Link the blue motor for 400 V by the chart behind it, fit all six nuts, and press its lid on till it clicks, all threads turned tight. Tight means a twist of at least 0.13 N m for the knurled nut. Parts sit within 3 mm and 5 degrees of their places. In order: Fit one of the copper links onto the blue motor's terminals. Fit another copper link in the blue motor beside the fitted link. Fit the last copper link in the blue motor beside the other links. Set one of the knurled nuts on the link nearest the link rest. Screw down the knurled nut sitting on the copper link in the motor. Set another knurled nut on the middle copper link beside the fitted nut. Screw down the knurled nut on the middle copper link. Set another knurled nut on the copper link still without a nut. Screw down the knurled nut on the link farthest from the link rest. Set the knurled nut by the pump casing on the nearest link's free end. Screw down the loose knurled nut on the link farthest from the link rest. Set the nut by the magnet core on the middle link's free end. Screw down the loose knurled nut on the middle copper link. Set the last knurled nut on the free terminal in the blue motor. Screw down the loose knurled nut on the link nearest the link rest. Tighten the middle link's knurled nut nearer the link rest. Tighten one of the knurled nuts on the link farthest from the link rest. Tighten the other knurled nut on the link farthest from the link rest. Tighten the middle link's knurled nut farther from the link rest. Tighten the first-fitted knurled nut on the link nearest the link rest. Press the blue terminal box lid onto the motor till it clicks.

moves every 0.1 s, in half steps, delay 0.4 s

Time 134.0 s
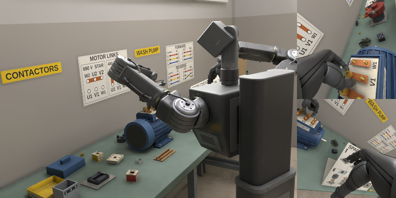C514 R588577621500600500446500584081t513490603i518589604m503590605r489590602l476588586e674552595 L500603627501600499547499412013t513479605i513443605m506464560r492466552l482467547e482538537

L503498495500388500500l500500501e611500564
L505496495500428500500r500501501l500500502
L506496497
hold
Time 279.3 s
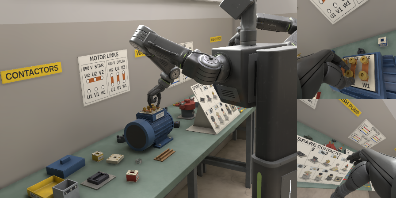C514 R624544662500600500451500587081t513490603i518589604m503590605r489590602l476588586e708520631 L507602622500600501600500508007t513474605i513445606m506464562r491467555l482467550e500513572

L499500496500632500500t501487496i502511495m500500497r500500497l501500498e426546382
L501498496500642500500t501486495i502513495e411586349
L500498498502646502500t500487496m500500497e417614334
L497498496504644501500m500500497r500500498l501500498e440618341
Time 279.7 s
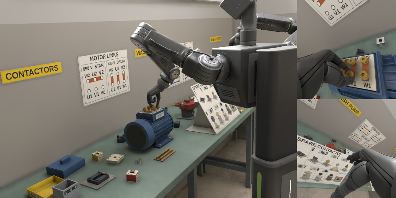C514 R624544662500600500450500587081t513490603i518589604m503590605r489590602l476588586e708520631 L507602623500600501600500491006t513474605i513447606m506463562r491467555l482467550e498511567

L497498496504642501500t500489497r500500498e464604366
L497498496504638501500m500500497r500500498l500500498e484572403
L498496498504632501500
L496496501506624499500m500500497r500500498l500500498e497526480
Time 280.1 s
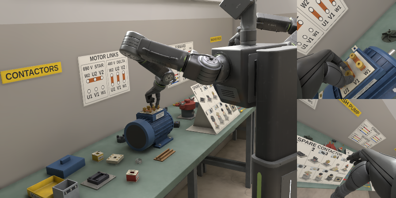C514 R623544662500600500450500587081t513490603i518589604m503590605r489590602l476588586e708520631 L507602622501600498555498417004t513472604i513447605m506463558r491467552l482467547e485526543

L496496501506622499500
L496496503504624497500
L500496502504632497500m500499499r500499498l500499499
L500496502503640495500
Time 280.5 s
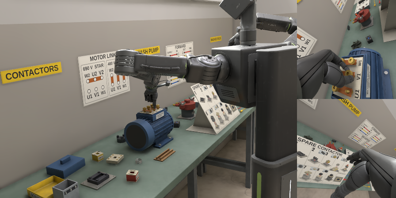C514 R624544662500600500451500587081t513490603i518589604m503590605r489590602l476588586e708520631 L507602622499600498482498402004t513471604i513446605m506463555r492467550l482467545e483535532

L502496502503644495500e507518602
L504496501501646496500
L504496501501622496500e520496604
L504496499499578496500
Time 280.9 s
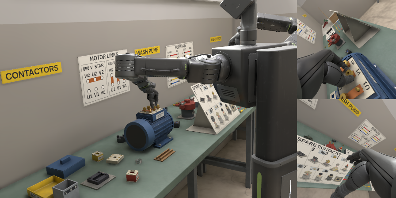C514 R624544662500600500451500587081t513490603i518589604m503590605r489590602l476588586e708520631 L507602622498600499422498438004t514471604i513446605m506463553r492466548l482466544e482540538

L504496499500538498500
hold
hold
hold
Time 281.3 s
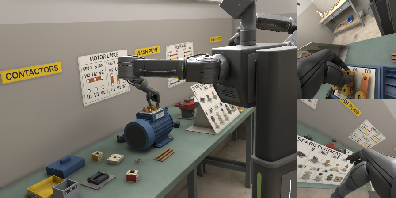C514 R623544662500600500451500587081t513490603i518589604m503590605r489590602l476588586e708520631 L507602622500600501400500498005t514472605i513447605m506462553r492466548l482466544e485540554

Lt499491497i502510497r500499500l500499499
L502498500500492500500t499497499i500503499l500499500
L502498498500454500500t500501500i500499500r500501500l500500501
L500498498500410500500t500501500r500501500l500501501
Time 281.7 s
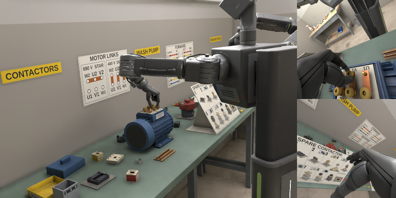C514 R623544662500600500450500587081t513490603i518589604m503590605r489590602l476588586e708520631 L507602622500600501400500508005t514472605i513448605m506462553r492466548l482466544e485540556

L500498498500376500500t500501500i500498500l500501500e485488399
L499498496500360498500t500502500i500498500
L499498496502360498500t500503500i500496500
L502498498502364498500i500497500e501466427
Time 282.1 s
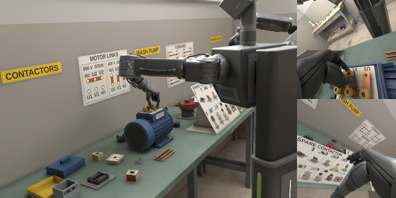C514 R624544662500600500451500587081t513490603i518589604m503590605r489590602l476588586e708520631 L507602623499600500402499479008t514474605i513446605m506462553r492466548l481466544e484540551

L506498497504372497500e502478445
L508496499504378497500t500502500m500500501r500500501l501500501e500500462
L508496499504378497500i500501500m500501505r500500503l501501502e496524476
L502496502504370499500t499501500m500500505r500501503l501501504
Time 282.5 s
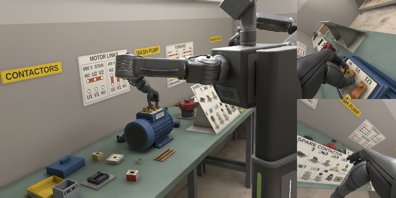C514 R623544662500600500451500587081t513490603i518589604m503590605r489590602l476588586e708520631 L506602622498600499446498416013t514477605i513442605m506462553r492466548l481466544e483537535

L498494502506360499500m499500505r500500505
L497494505506354501500m499500504e502498579
L499494504504352501500m500501503l500500501e508476610
L503498504502352502500m500500503r500500502l500500501e530426647
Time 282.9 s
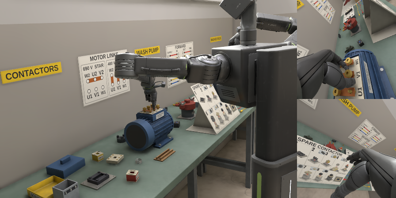C514 R624544662500600500451500587081t513490603i518589604m503590605r489590602l476588586e708520631 L507602621500600497503497400013t514478605i513442605m506463557r492467550l482467546e483538531

L502498500500352502500l500500502e564376670
L498496498499350504500m500500501e595354674
L493492495497362507500e603374648
L493490495499402506500e579422597
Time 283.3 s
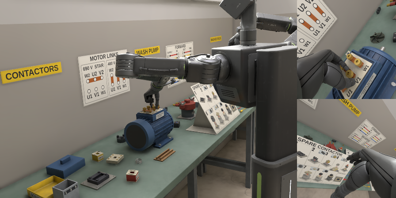C514 R623544662500600500451500587081t513490603i518589604m503590605r489590602l476588586e708520631 L508603622503600500581498442013t513479605i513442605m505463561r492467554l482468548e484535546

hold
hold
hold
hold
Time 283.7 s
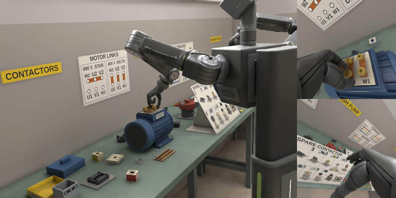C514 R624544662500600500451500587081t513490603i518589604m503590605r489590602l476588586e708520631 L508602623501600501600499502013t513479605i513443605m505464562r492467555l482467550e497515569

hold
hold
Lt500495500i500504500
Lt500494500i500505500e509490507
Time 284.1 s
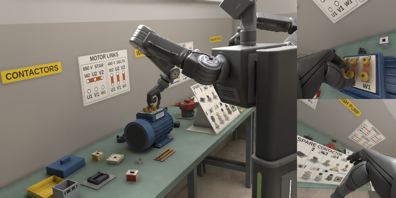C514 R624544662500600500450500587081t513490603i518589604m503590605r489590602l476588586e708520631 L507602622500600501599500511013t513479605i513443605m505464562r492467555l482467550e499514572

L499500496500502500500t500494500i500505500
L500500498500510500500t499494500i500505500e513482506
L500500498500548500500t500498499i500502500e495486479
L500500498500592500500t500493498i501506498r500499500e469498440
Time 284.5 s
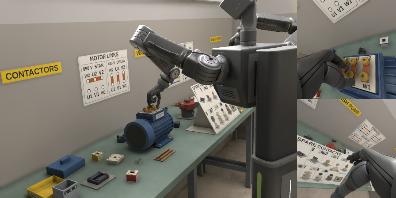C514 R624544662500600500451500587081t513490603i518589604m503590605r489590602l476588586e708520631 L507602622500600501599500511008t513475605i513445605m505464562r492467555l482467550e500513572

L499500496500626500500t501489496i502510496m500500498r500499498l500499498e433534393
L501500496500642500500t501486495i502513495m500500497r500500497l501500498e412576357
L499498496502646502500l501500498e413608337
L499498496502646502500m500500497r500500498l501500498e431618336
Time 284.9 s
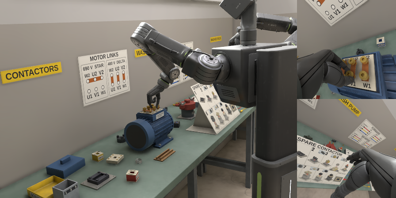C514 R624544662500600500450500587081t513490603i518589604m503590605r489590602l476588586e708520631 L507602623501600500598499481006t513473605i513447606m505464562r492466555l482467550e499511569

L497498496504644501500t501488496r500500498e456610355
L497498496504642501500m500500497r500500498l500500498e477584388
L498498498504636501500
L496496499506628501500m500500497r500500498l500500498e497526468
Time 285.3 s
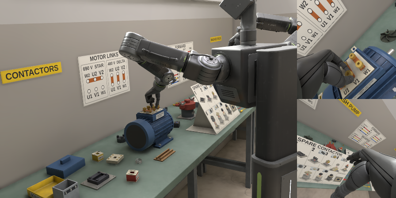C514 R623544662500600500450500587081t513490603i518589604m503590605r489590602l476588586e708520631 L507602622501600498553498415004t513472604i513447605m506463558r492466552l483467547e486525546

L496496501506622499500
L496496503504622497500
L498496502504626497500t499489497m500499498r499499498l500499499
R500498498 L500496502503634495500
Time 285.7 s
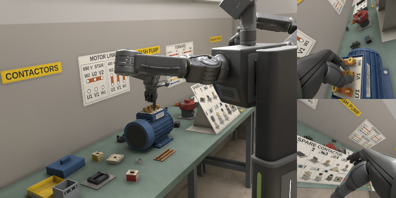C514 R624544662500600500451500587081t513490603i518589604m503590605r489590602l476588586e708520631 L507602622499600498479498402004t513471604i513446605m506463555r492467550l482467545e483534532

L502496502503642495500e504524594
L504496501501648496500
L504496501501638496500e519504614
L504496499499598496500
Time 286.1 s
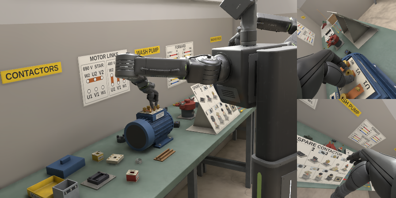C514 R624544662500600500451500587081t513490603i518589604m503590605r489590602l476588586e708520631 L507602622498600500420498440004t514471604i513446605m506462553r491466548l482466544e483539537

Li502515495r500499499l500499499
hold
L504496499500506500500
hold
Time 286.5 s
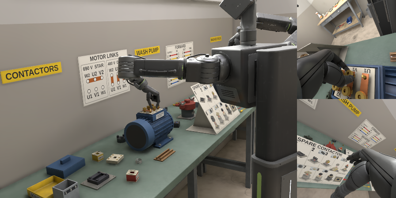C514 R623544662500600500450500587081t513490603i518589604m503590605r489590602l476588586e708520631 L507602622500600501400500504005t514471605i513447605m506462553r491466548l482466543e485541553

Li502513496r500499500
L502498500t499494498i501506498
Lt500499500i500499500r500501500
L502498498500472500500t500501500i500499500r500501500
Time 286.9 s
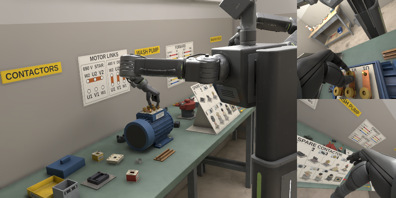C514 R623544662500600500450500587081t513490603i518589604m503590605r489590602l476588586e708520631 L507602622500600501400500509005t514472605i513448605m506462553r491465547l482465543e485541556

L502498498500428500500t500501500i500498500e488494443
L500500498500386500500t500502500i500498500
L499498496500364498500t500503500i500497500e487484397
L499498496502360498500i500497500
L501498496502364498500t499504499i500499500m500501503r500500502l500501502
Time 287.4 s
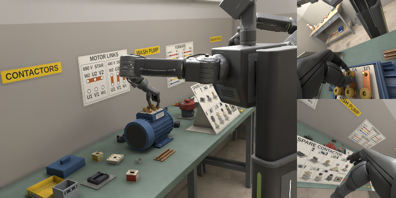C514 R624544662500600500451500587081t513490603i518589604m503590605r489590602l476588586e708520631 L507602623499600500401499487008t514475605i513446605m506462553r492465547l482465543e484540553

L504498497504370497500t499502499m500501506r500501505
L506496499504376497500m500501506r500501504l500502505e503486453
L508496499504380497500m500500504e500512470
L506496499504374497500r500500502e497526490
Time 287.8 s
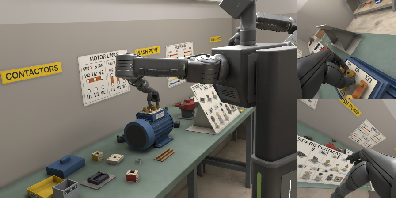C514 R624544662500600500451500587081t513490603i518589604m503590605r489590602l476588586e708520631 L506603622498600499438498421013t514478605i513443605m506463554r492465548l482466544e483537537

L500496502504364499500t499500500m500500502
L496494503506356501500r500500502l501500501
L497494505506352501500m500500502r500500502l501500501e507488598
L501494504504350501500l501500501e517456629
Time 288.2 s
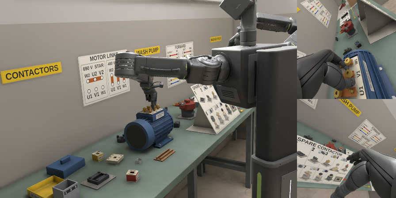C514 R624544662500600500451500587081t513490603i518589604m503590605r489590602l476588586e708520631 L507603622500600498493498400013t513479604i513443605m506464559r492466552l481467548e483537531

L502498502502352502500r500500502l500500501e546398661
L502498500499352504500l500500501e579362674
L495494497497354507500m499500501e604360667
L493492495497386507500e589400620
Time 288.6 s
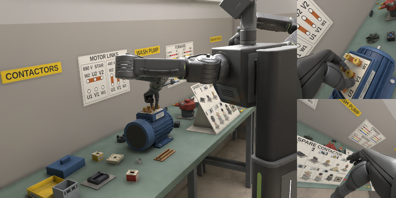C514 R623544662500600500451500587081t513490603i518589604m503590605r489590602l476588586e708520631 L507602622503600500575498434013t513479604i513443605m506464561r492466554l482467549e483537543

L493490495499430506500m500500501e556446566
Le527478530
hold
hold
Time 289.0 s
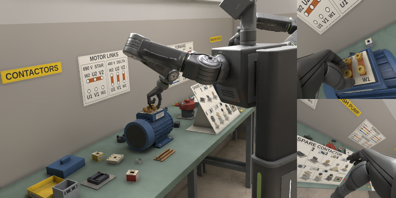C514 R624544662500600500451500587081t513490603i518589604m503590605r489590602l476588586e708520631 L508603623501600501600499496013t512479604i513443605m505464562r492466555l482467550e496517568

L500500498
Lt500496500i500504500
Le505494503
L500500498500502500500t500496500i500504500e509488505
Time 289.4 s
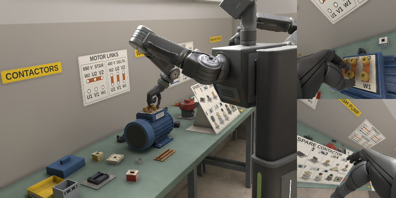C514 R624544662500600500450500587081t513490603i518589604m503590605r489590602l476588586e708520631 L507602622500600501600500509013t512479604i513443605m506464562r492466555l482467550e499514571

Lt500496500i500505500e513484506
L500500498500520500500t500496500i500505500
L500500498500560500500t500499500i500501500
L499500496500602500500t501495499i501506498m500500499r500500499e456508424
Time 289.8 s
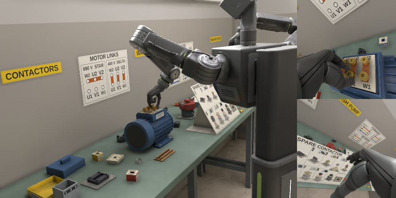C514 R624544662500600500451500587081t513490603i518589604m503590605r489590602l476588586e708520631 L507602622500600501600500509008t513475604i513447605m506464562r492466555l482467550e500513572

L501500496500630500500t501490497i502511496m500500497r500500498l500500498e426546382
L501500496500642500500t500488496i502513495r500500497l501500498e411586347
L501498496502646500500m500500497e419612334
L499498496502644502500t499489496i502514495m500500497r500500498l501499498e440616341
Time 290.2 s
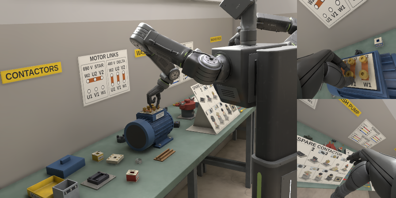C514 R624544662500600500450500587081t513490603i518589604m503590605r489590602l476588586e708520631 L507602623500600500598500482007t513474605i513447606m506464562r492466555l482467550e498512567

L497498494504642501500r500500498e463604362
L495498495504638501500m500500497r500500498l500500498e484572403
L495498497504632501500
L494496499504624499500t499490497m500500497r500500498l500500498e497526478
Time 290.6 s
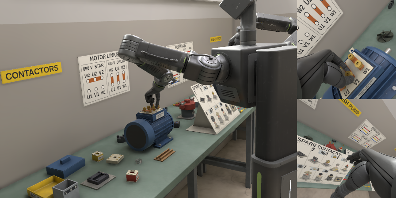C514 R623544662500600500450500587081t513490603i518589604m503590605r489590602l476588586e708520631 L508602623501600498547498412004t514472604i513448605m506463558r492466552l483467547e485526544

L494498499504622499500
L494498501504624497500
L496498501504632497500m500499498r500499498l500499499
L498496502503638495500e502520579
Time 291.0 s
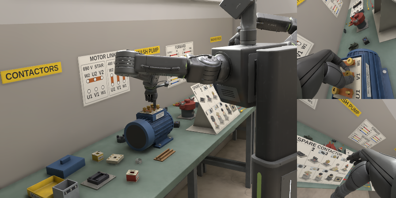C514 R624544662500600500451500587081t513490603i518589604m503590605r489590602l476588586e708520631 L507602622499600498483498402004t514472604i513448605m506463556r492467550l482467545e483535532

L500496502503644495500
L500496502501646496500
L500496502501622496500t496490497r499499499l500499499e519500602
L502496502499578496500
